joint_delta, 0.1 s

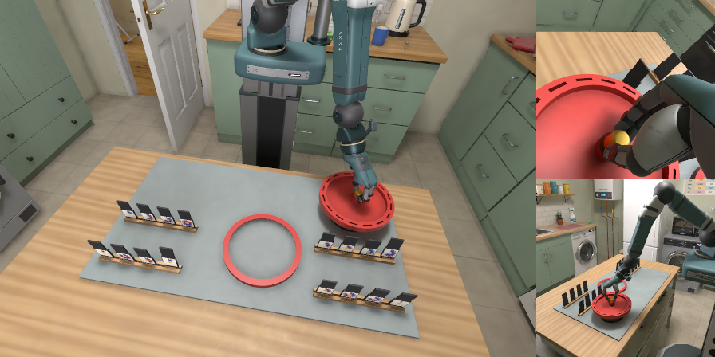R joints -38 48 114 -16 14, 460 342 912, -12 9 -99, 89 45 -7, 15, tips 16 31 124, 20 62 125, 5 61 125. Torso joints 764. Base. Camera 1002 129 1479, -69 -7 -72, -15 99 5

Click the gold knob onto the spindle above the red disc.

R500511494497500485t503539480i501473487m500484492 B500500500
